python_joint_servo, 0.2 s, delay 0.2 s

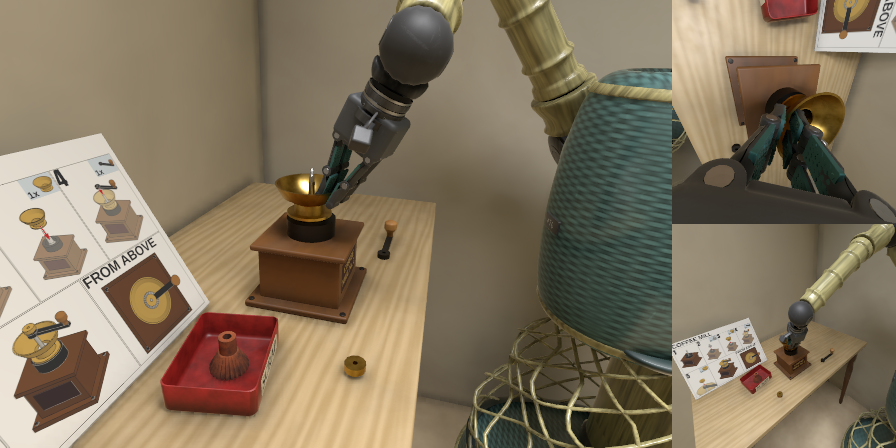R joints 145 -2 60 105 -64 -69 -155, 610 184 191, 41 -23 -88, 79 -39 47, 9. Torso joints 459. Camera 559 778 388, 8 -92 -39, -99 -10 3
arm.servo_j([2.525, -0.043, 1.048, 1.833, -1.111, -1.206, -2.709])
arm.gripper.move(0.009)
torso.move(0.459)

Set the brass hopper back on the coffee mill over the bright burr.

arm.servo_j([2.525, -0.041, 1.050, 1.839, -1.112, -1.200, -2.707])
arm.gripper.move(0.000)
